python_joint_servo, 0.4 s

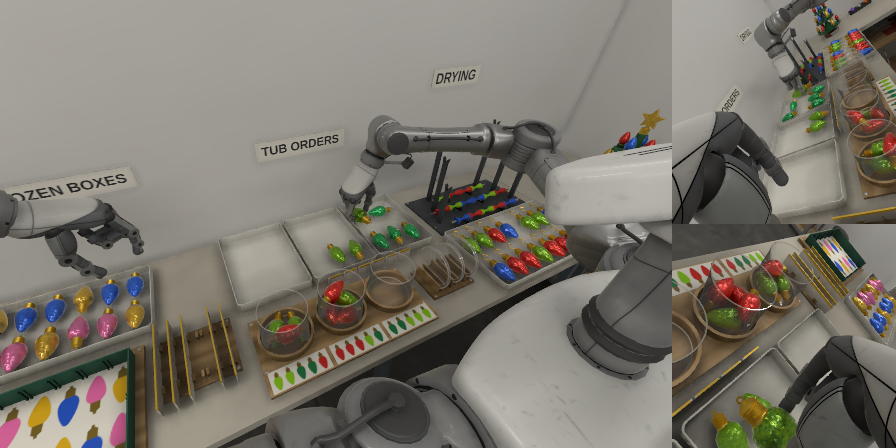R joints 88 50 -70 102 107 -69 -35, 629 -64 166, 15 -19 -97, -20 96 -22, 21, tips 14 25 134, 16 75 135, 7 49 67, -11 46 61. L joints 75 104 -57 92 147 -79 -56, 521 479 314, 6 -16 -98, -36 92 -17, 28, tips 14 -21 134, 17 -81 136, 7 -47 80, -11 -44 71. Torso joints 589. Base. Camera 31 328 685, 69 -37 -62, -46 -89 2
right.servo_j([1.542, 0.867, -1.228, 1.779, 1.862, -1.201, -0.612])
right.gripper.move(0.021)
right.move_thumb(0.014, 0.025, 0.134)
right.move_index(0.016, 0.075, 0.135)
right.move_middle(0.007, 0.049, 0.067)
right.move_ring(-0.011, 0.046, 0.061)
left.servo_j([1.308, 1.809, -0.992, 1.610, 2.557, -1.378, -0.979])
left.gripper.move(0.028)
left.move_thumb(0.014, -0.021, 0.134)
left.move_index(0.017, -0.081, 0.136)
left.move_middle(0.007, -0.047, 0.080)
left.move_ring(-0.011, -0.044, 0.071)
torso.move(0.589)
base.move(0.000, 0.000, 0.000)

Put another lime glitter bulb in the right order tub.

right.servo_j([1.462, 1.062, -1.166, 2.190, 1.930, -1.024, -0.394])
right.gripper.move(0.005)
right.move_thumb(0.014, 0.038, 0.131)
right.move_index(0.018, 0.064, 0.132)
right.move_middle(0.007, 0.048, 0.068)
right.move_ring(-0.011, 0.046, 0.060)
left.servo_j([1.310, 1.808, -0.992, 1.608, 2.555, -1.379, -0.978])
left.move_thumb(0.013, -0.021, 0.134)
left.move_middle(0.007, -0.047, 0.079)
torso.move(0.588)
